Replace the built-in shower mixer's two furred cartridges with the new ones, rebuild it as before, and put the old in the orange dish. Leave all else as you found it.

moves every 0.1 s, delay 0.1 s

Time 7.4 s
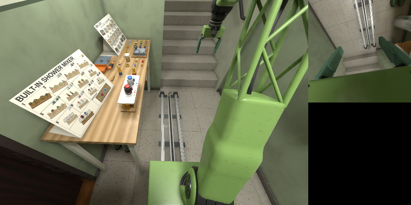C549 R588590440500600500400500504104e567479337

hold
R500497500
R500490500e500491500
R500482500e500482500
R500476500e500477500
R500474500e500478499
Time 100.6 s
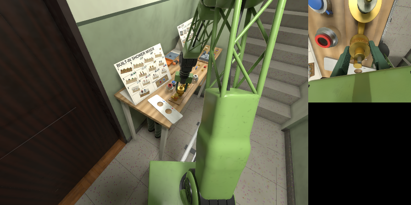C549 R551647408500600499597500474050e551485349

R501500500501517500500
R501500500501534500500
R501501500500541500500
R501501499500541500500
R501501500500542500500
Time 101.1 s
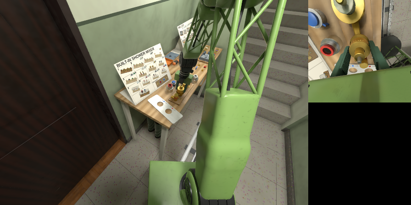C549 R551647408500600500575500434050e552485349

R501501499500542500500
R501501500500542500500
R501500499500542500500
R501500500500542500500
R501500499500542500500
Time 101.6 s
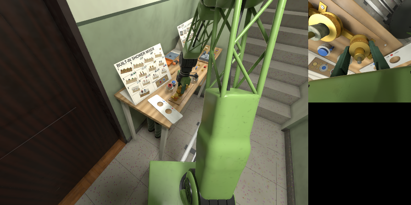C549 R551647408500600500508500400050e551485349

R501500500500542500500
R501500500500541500500
R501500500500541500500
R501500500500542500500
R501500500500542500500
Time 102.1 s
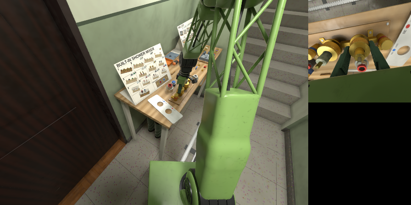C549 R551647408500600500437500422050e551485349

R501500500500542500500
R501500500500542500500
R501500500500542500500
R501500500500542500500
R501500500500542500500
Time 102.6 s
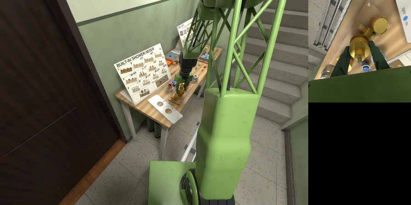C549 R551648408500600500401500487050e551485349

R501500500500542500500
R501500500500542500500
R501500500500542500500
R501500500500541500500
R501500500500541500500
